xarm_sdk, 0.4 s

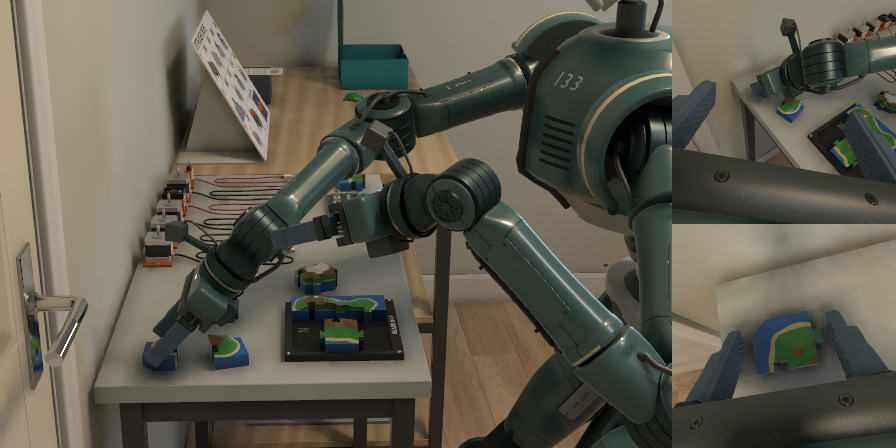R 657 93 29, 67 -2 -74, -2 -100 1, 69. L 448 237 245, 70 -60 -40, -68 -73 -10, 110. Base. Camera 477 1352 673, -4 -93 -35, -100 4 0
right.set_servo_cartesian([657.1, 93.2, 29.5, 179.2, -41.9, -0.5])
right.set_gripper_position(535)
left.set_servo_cartesian([448.0, 236.8, 245.4, -166.4, -66.0, -55.6])
left.set_gripper_position(850)
base.move(0.0, 0.0, 0.0)

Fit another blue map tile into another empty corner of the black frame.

right.set_servo_cartesian([657.0, 93.4, 24.9, 179.2, -41.9, -0.5])
left.set_servo_cartesian([447.7, 236.6, 245.8, -166.3, -66.0, -55.6])
